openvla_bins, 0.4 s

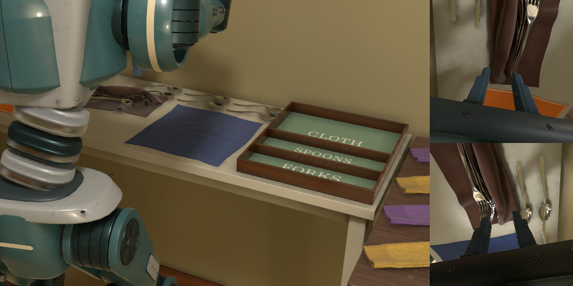R -192 -196 1714, 0 89 46, 42 -42 80, 35. L -310 -213 1754, -1 89 46, -43 41 -80, 35. Base. Camera 719, 1 -89 -46

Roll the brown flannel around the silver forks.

116 138 105 128 128 128 80 116 136 103 128 128 128 81 128 128 128
